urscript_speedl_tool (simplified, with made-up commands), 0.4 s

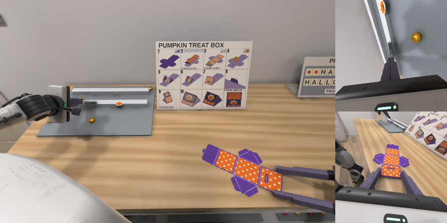R 345 481 201, -73 53 44, 51 0 86, 75. L -394 436 535, -8 57 82, -8 81 -58, 0. Base. Head 31 43. Camera 499, 0 68 73, 100 0 0

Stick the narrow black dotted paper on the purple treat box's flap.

right: speedl(in_tool([0.000, 0.000, 0.000, 0.00, 0.00, 0.00]), a=5)
right: rq_move(115)
left: speedl(in_tool([-0.003, -0.015, -0.010, 0.01, 0.05, -0.08]), a=5)
left: rq_move(255)
set_base([0.000, 0.000, 0.000])
set_head([0.00, 0.00])
